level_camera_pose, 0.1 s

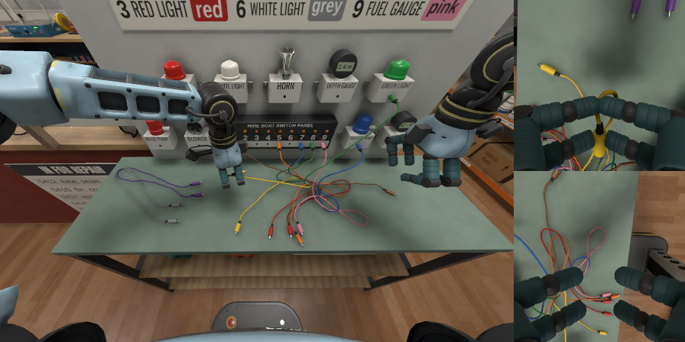R 318 283 243, 0 100 -1, 4 -1 -100, 25, tips 19 -21 109, 19 21 109, -19 21 109, -19 -20 109. L -72 379 312, 2 100 0, -28 0 96, 0, tips 19 6 108, 19 -6 108, -19 -11 108, -19 12 107. Base. Head 0 48. Camera 503, 0 75 67, 100 0 0
R579571311500600499504499400025t500500500i500500500m500500500r500500500 L482595328502600500472500596000t500500500i500500500m500500500r500500500 B500500500 E500500

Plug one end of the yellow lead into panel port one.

R579571311500600499504499400026t500499500 L480593333501600502424500565000t500493495i500511492m500511493r500489493
